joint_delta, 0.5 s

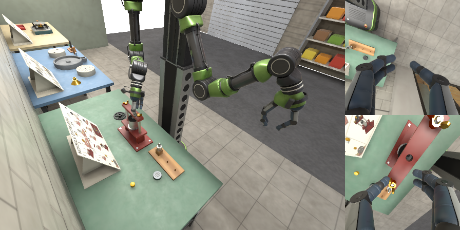R joints -60 1 108 -15 -72 -158, 325 156 256, 0 0 -100, -79 -62 0, 49, tips 0 -36 146, 12 30 146, -12 30 147. L joints 88 25 113 -11 -99 -168, 84 743 461, 0 0 -100, -26 97 0, 30, tips 0 24 146, 12 -23 147, -12 -23 147. Torso joints 796. Base. Camera 693 789 856, -55 -52 -65, -74 67 9

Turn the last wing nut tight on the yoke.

R450479522468484547494t500507499i500500500m500500500 L500501497500501500501t500500500i500500500m500500500 B500500500
